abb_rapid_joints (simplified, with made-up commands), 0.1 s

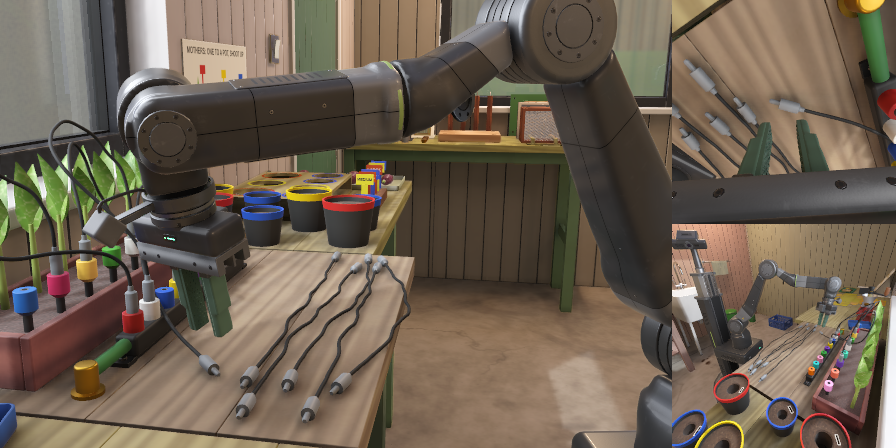R joints -15 43 53 -9 94 -40, 639 53 62, -13 -19 -97, 82 -58 1, 24. Torso joints 227. Base. Camera 522 716 314, -2 -98 -22, -100 2 0
MoveAbsJ [-14.9,42.9,52.8,-8.7,94.3,-39.6], v10, fine, tool0;
g_MoveTo 24.2;
Set_torso [226.8];
Set_base [0.0,0.0,0.0];

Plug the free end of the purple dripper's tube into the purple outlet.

MoveAbsJ [-12.6,40.8,54.4,-3.7,90.9,-28.4], v200, fine, tool0;
Set_base [0.2,0.1,0.0];
